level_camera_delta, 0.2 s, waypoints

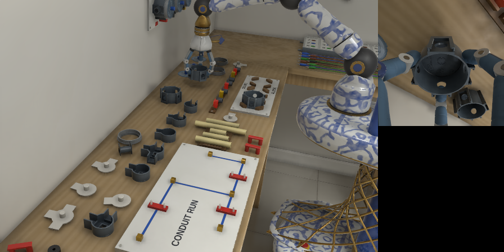R 69 578 1510, -1 100 1, -11 1 -99, 65, tips 0 -39 146, 35 20 146, -37 21 146. Base. Camera 655, 2 49 87, 100 -5 0

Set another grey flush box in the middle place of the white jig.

R520470500500500498485t500517495i480489493m522487493
